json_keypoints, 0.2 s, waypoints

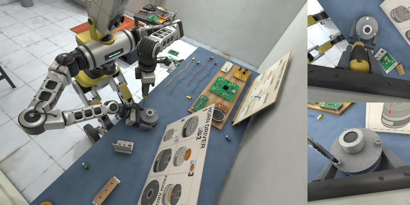R 439 -52 805, 56 66 -50, 76 -65 0, 92. L 401 -58 997, 0 0 -100, 81 -59 0, 32. Base. Camera 749 -440 1538, -39 51 -77, 71 69 10
{"right": {"points": [371.9, -131.5, 864.7, 396.3, -15.7, 805.2, 481.9, -88.4, 804.8]}, "left": {"points": [401.1, -57.4, 1117.5, 422.2, -73.4, 997.5, 380.0, -42.4, 997.4]}, "base": [0.0, 0.0, 0.000]}

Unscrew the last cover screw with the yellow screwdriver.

{"right": {"points": [372.6, -131.0, 864.0, 398.8, -16.7, 804.2, 481.0, -86.9, 803.8]}, "left": {"points": [401.1, -57.4, 1117.6, 408.4, -75.0, 997.7, 393.2, -40.6, 997.6]}}
